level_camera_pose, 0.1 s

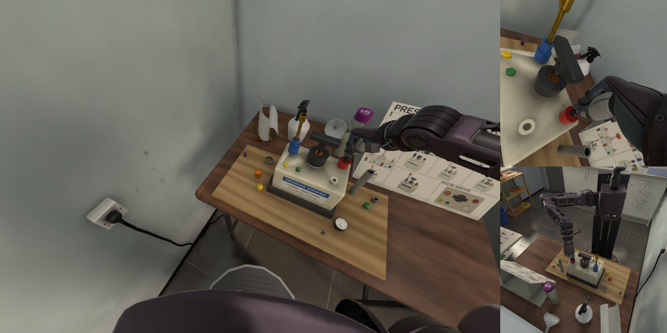R 293 381 332, 0 100 1, -14 -1 99, 0, tips 13 38 103, 20 42 105, 4 39 104, -8 36 48, -18 34 44. Base. Camera 602, 0 80 60, 100 0 0
R573595333500600501486499599000t500500500i500500500m500500500r500500500l500500500 B500500500

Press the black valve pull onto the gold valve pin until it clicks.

R573598333500600500486500599000t501510496i498494497m500496498l500501500
